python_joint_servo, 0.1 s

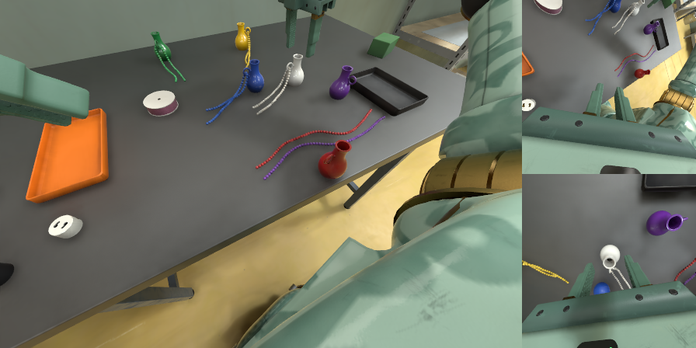R joints 152 61 -109 89 150 -133 -17, 588 -423 92, 1 -10 -99, -100 -1 -1, 54. L joints 129 32 -58 119 -96 93 23, 450 1 193, 7 -64 -77, -73 -56 40, 22. Torso joints 60. Camera 270 -44 269, 43 -35 -83, -63 -78 0
right.servo_j([2.655, 1.069, -1.906, 1.553, 2.610, -2.315, -0.291])
right.gripper.move(0.054)
left.servo_j([2.252, 0.552, -1.009, 2.070, -1.671, 1.630, 0.405])
left.gripper.move(0.022)
torso.move(0.060)

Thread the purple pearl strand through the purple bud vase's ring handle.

right.servo_j([2.707, 1.064, -1.917, 1.466, 2.674, -2.410, -0.320])
left.servo_j([2.252, 0.442, -1.059, 2.076, -1.730, 1.581, 0.422])
left.gripper.move(0.025)
